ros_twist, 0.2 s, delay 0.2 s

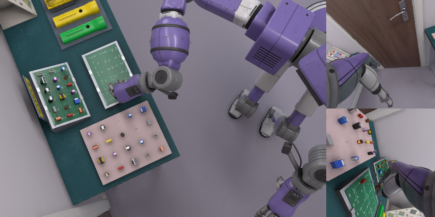R 431 -544 868, -18 -65 -74, 95 -31 4, 2, tips 15 34 125, 16 58 126, 6 44 69, -10 41 62. L 502 20 1020, 0 0 -100, -100 0 0, 96, tips 15 12 123, 21 -106 124, 4 -106 125, -13 -107 122. Base. Camera 638 -261 2048, -18 -9 -98, -53 85 2

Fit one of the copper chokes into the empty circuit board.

right_twist: {linear: {x: -0.001, y: -0.002, z: -0.088}, angular: {x: 0.00, y: 0.00, z: 0.00}}
right_gripper: {position: 0.001}
right_thumb: {thumb_x: 0.000, thumb_y: 0.000, thumb_z: 0.000}
right_index: {index_x: 0.000, index_y: 0.000, index_z: 0.000}
right_middle: {middle_x: 0.000, middle_y: 0.000, middle_z: 0.000}
right_ring: {ring_x: 0.000, ring_y: 0.000, ring_z: 0.000}
left_twist: {linear: {x: 0.000, y: 0.000, z: 0.000}, angular: {x: 0.00, y: 0.00, z: 0.00}}
left_gripper: {position: 0.096}
left_thumb: {thumb_x: 0.000, thumb_y: 0.000, thumb_z: 0.000}
left_index: {index_x: 0.000, index_y: 0.000, index_z: 0.000}
left_middle: {middle_x: 0.000, middle_y: 0.000, middle_z: 0.000}
left_ring: {ring_x: 0.000, ring_y: 0.000, ring_z: 0.000}
cmd_vel: {linear: {x: 0.000, y: 0.000}, angular: {z: 0.00}}
